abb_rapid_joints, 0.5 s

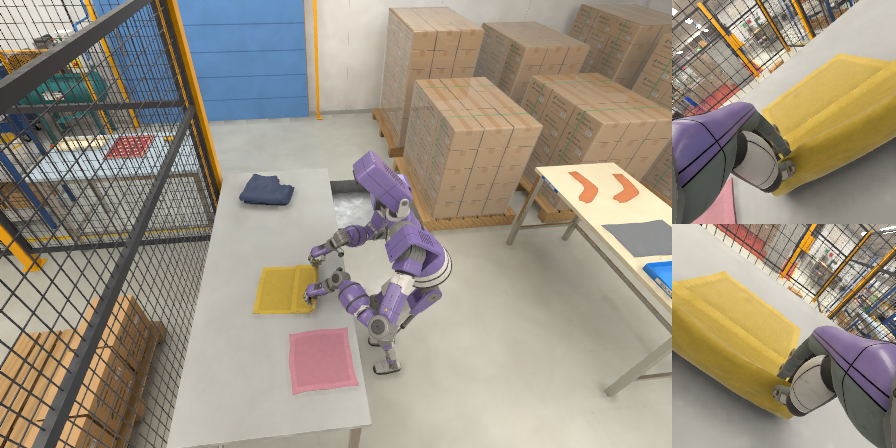R joints 24 17 -30 129 -12 -85 38, 426 -102 863, 14 -1 -99, 99 -8 14, 1, tips 18 44 121, 21 60 126, 4 60 125, -12 54 121. L joints 57 47 -63 124 11 -71 64, 459 114 862, 14 -2 -99, -98 14 -14, 1, tips 18 -44 121, 22 -60 126, 4 -59 125, -13 -54 122. Torso joints 457. Base. Camera 465 1112 2262, -8 -73 -68, -99 11 1
T_ROB_R: MoveAbsJ [24.0,17.1,-30.1,129.0,-12.0,-85.1,37.6], vmax, fine, tool0;
T_ROB_R: g_MoveTo 1.4;
T_ROB_R: Set_thumb [18.0,43.9,121.2];
T_ROB_R: Set_index [21.4,60.3,125.7];
T_ROB_R: Set_middle [4.3,60.4,125.5];
T_ROB_R: Set_ring [-12.3,53.9,121.5];
T_ROB_L: MoveAbsJ [56.6,46.9,-63.4,124.0,10.6,-71.4,63.8], vmax, fine, tool0;
T_ROB_L: g_MoveTo 0.5;
T_ROB_L: Set_thumb [18.2,-44.0,121.1];
T_ROB_L: Set_index [22.1,-59.8,125.6];
T_ROB_L: Set_middle [4.4,-59.2,124.8];
T_ROB_L: Set_ring [-12.5,-53.6,121.6];
Set_torso [457.1];
Set_base [0.0,0.0,0.0];

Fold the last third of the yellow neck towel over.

T_ROB_R: MoveAbsJ [30.4,16.1,-28.1,128.6,-8.5,-87.8,34.4], vmax, fine, tool0;
T_ROB_R: g_MoveTo 0.0;
T_ROB_R: Set_thumb [19.0,65.9,110.0];
T_ROB_R: Set_index [20.0,40.3,117.4];
T_ROB_R: Set_middle [4.7,50.7,121.1];
T_ROB_R: Set_ring [-12.3,54.5,121.4];
T_ROB_L: MoveAbsJ [62.2,45.8,-61.8,122.9,14.9,-72.9,61.3], vmax, fine, tool0;
T_ROB_L: g_MoveTo 0.0;
T_ROB_L: Set_thumb [19.3,-65.8,110.0];
T_ROB_L: Set_index [19.7,-41.1,118.2];
T_ROB_L: Set_middle [4.7,-50.2,120.7];
T_ROB_L: Set_ring [-12.5,-54.1,121.5];
